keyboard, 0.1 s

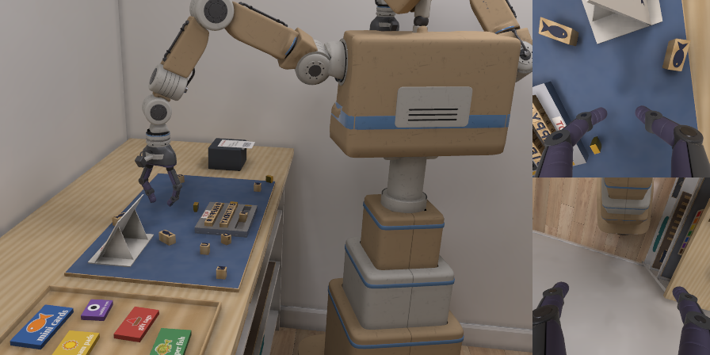R 376 278 1826, 0 100 0, -99 0 -12, 126, tips 0 -74 146, 0 74 147. L -257 561 1343, 1 100 0, -92 1 39, 35, tips 0 26 146, 0 -26 147. Base. Camera 629, 1 35 94, 100 -2 0

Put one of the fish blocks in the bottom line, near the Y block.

L> a25 f3 s8 e3
